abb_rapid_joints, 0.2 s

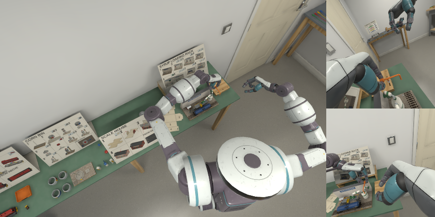R joints 21 65 -4 112 91 -52 32, 620 -340 1129, 1 71 -71, 100 0 2, 9, tips 22 37 153, 23 79 155, 9 54 92. L joints 81 22 -76 84 81 -49 -4, 728 -159 1032, -5 -19 -98, -47 87 -15, 0, tips 21 -43 153, 25 -71 155, 9 -55 79. Torso joints 551. Base. Camera -60 319 2392, 43 -2 -90, -12 -99 -4
T_ROB_R: MoveAbsJ [21.2,64.6,-4.0,111.8,90.6,-52.4,32.5], vmax, fine, tool0;
T_ROB_R: g_MoveTo 8.7;
T_ROB_R: Set_thumb [21.7,37.3,153.0];
T_ROB_R: Set_index [23.4,78.6,154.6];
T_ROB_R: Set_middle [8.9,54.2,92.3];
T_ROB_L: MoveAbsJ [80.5,21.9,-76.0,84.2,81.3,-48.8,-4.2], vmax, fine, tool0;
T_ROB_L: g_MoveTo 0.3;
T_ROB_L: Set_thumb [21.4,-42.6,153.0];
T_ROB_L: Set_index [24.5,-71.3,154.7];
T_ROB_L: Set_middle [8.8,-55.4,78.6];
Set_torso [550.7];
Set_base [0.0,0.0,0.0];

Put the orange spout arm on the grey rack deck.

T_ROB_R: MoveAbsJ [21.2,64.6,-4.2,111.7,90.5,-52.5,32.5], vmax, fine, tool0;
T_ROB_R: g_MoveTo 9.1;
T_ROB_R: Set_thumb [21.4,37.2,152.8];
T_ROB_R: Set_index [23.4,79.3,154.7];
T_ROB_R: Set_middle [8.9,54.3,92.4];
T_ROB_L: MoveAbsJ [79.4,28.2,-76.3,90.9,82.4,-48.8,-3.6], vmax, fine, tool0;
T_ROB_L: g_MoveTo 0.0;
T_ROB_L: Set_thumb [22.4,-53.8,149.5];
T_ROB_L: Set_index [26.2,-60.5,151.1];
T_ROB_L: Set_middle [8.8,-55.4,78.5];
Set_base [0.1,0.1,0.0];
